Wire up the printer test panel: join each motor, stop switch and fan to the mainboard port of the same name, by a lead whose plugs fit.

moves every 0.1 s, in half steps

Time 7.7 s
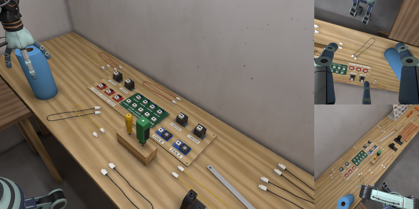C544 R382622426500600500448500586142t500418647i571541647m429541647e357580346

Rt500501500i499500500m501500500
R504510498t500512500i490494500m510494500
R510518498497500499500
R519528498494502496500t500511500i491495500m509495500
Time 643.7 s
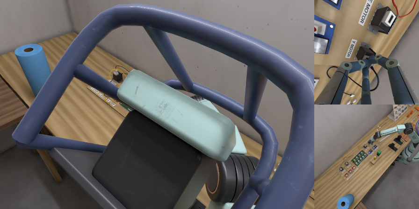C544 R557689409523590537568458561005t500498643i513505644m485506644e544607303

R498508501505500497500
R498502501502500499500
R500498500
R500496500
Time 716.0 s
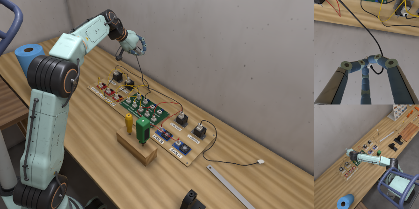C544 R488634479553574542456482588005t500497644i514504645m486504645e433591368

hold
hold
hold
hold
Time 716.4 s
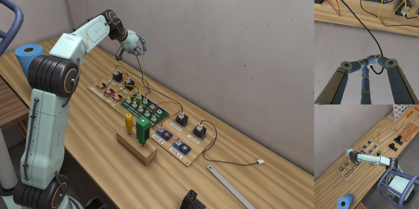C544 R488634479553574542456482588005t500497644i514504645m486504645e433591368

hold
R516508501504506505500
R535518504508514507500
R554526506512522512500
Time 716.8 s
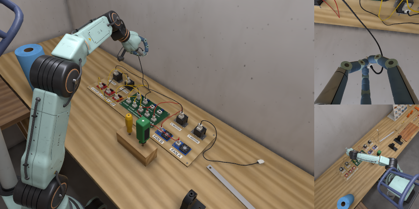C544 R492636480553574541461478589005t500497644i514504645m486504645e435592370

R564532505516528515500
R569534506518528516500
R569534506520528515500
R571536505520530515500
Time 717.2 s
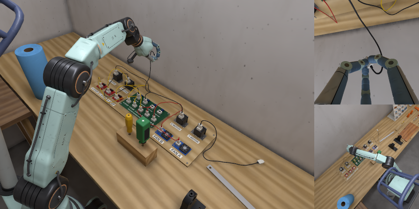C544 R506643481553575540483463591005t500497644i514504645m486504645e440597375

R568540504520528515500
R564546499518528516500
R560552492517528517500
R555556486515528517500m526495484
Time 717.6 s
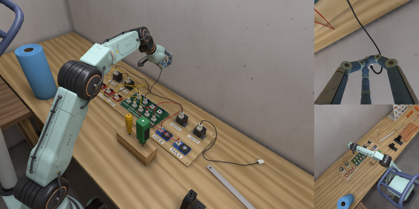C544 R520653481552576539508450586005t500497644i514504645m486504645e447603379

R553562482516530519500
R545566477514530520500
R532568474514528520500
R500566467510526522500
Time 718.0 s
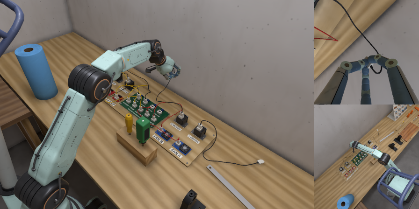C544 R530667476549580536534445576005t500497644i514504645m486504645e453607380

R468562460509524524500
R443554458508524527500
R433546460508522527500
R429544460504512518500
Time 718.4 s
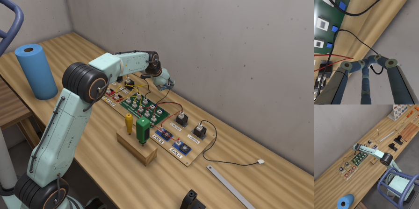C544 R519679467539586533557449564005t500497644i514504645m486504645e450601375

R431544457500504509500
R437546450
R449546442
R481536431
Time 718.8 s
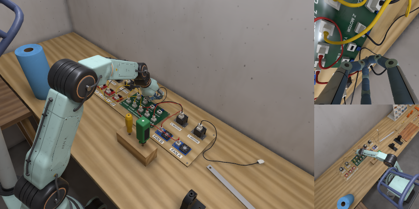C544 R506689456537587533560451563005t500497644i514504645m486504645e444595368

R514522425
R526510442t500511492i479492488m521492488
R523504463
R512502483t500511493
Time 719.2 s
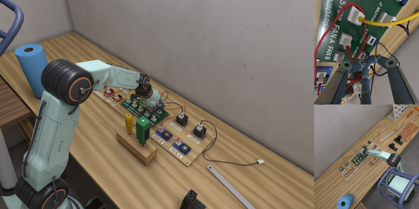C544 R510692444536587533560451563004t500499643i514504645m486504645e444592363

R506500493
Rt500509495
hold
hold
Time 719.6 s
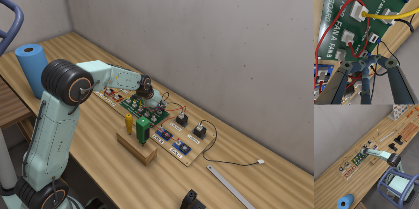C544 R510692443536587533560451563004t500499643i514504645m486505645e444592362

R500506500
R502512499
R501514497501502502500
R501512497
